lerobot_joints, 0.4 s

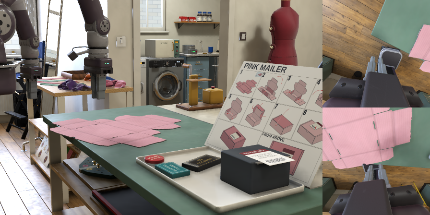R joints -7 32 10 113 2 25 4, 420 -142 152, -1 1 -100, 3 -100 -1, 16. L joints 23 33 31 91 0 24 -21, 420 340 95, 0 0 -100, 2 -100 0, 10. Torso joints 836. Base. Camera -349 -1264 357, 67 72 -18, 73 -68 0
{"right_j1.pos": -6.9, "right_j2.pos": 32.3, "right_j3.pos": 10.0, "right_j4.pos": 112.9, "right_j5.pos": 1.6, "right_j6.pos": 25.1, "right_j7.pos": 4.0, "right_grip.pos": 17, "left_j1.pos": 22.6, "left_j2.pos": 32.7, "left_j3.pos": 31.4, "left_j4.pos": 91.2, "left_j5.pos": -0.4, "left_j6.pos": 24.5, "left_j7.pos": -20.9, "left_grip.pos": 11, "t1.pos": 835.5, "forward.pos": 0.0, "left.pos": 0.0, "turn_left.pos": 0.0}

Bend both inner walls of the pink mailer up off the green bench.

{"right_j1.pos": 5.8, "right_j2.pos": 39.2, "right_j3.pos": 8.7, "right_j4.pos": 103.6, "right_j5.pos": 0.2, "right_j6.pos": 28.3, "right_j7.pos": -8.3, "right_grip.pos": 0, "left_j1.pos": 13.2, "left_j2.pos": 32.5, "left_j3.pos": 30.0, "left_j4.pos": 90.1, "left_j5.pos": -0.1, "left_j6.pos": 27.0, "left_j7.pos": -10.8, "left_grip.pos": 0, "t1.pos": 835.5, "forward.pos": 0.0, "left.pos": -0.1, "turn_left.pos": 0.0}
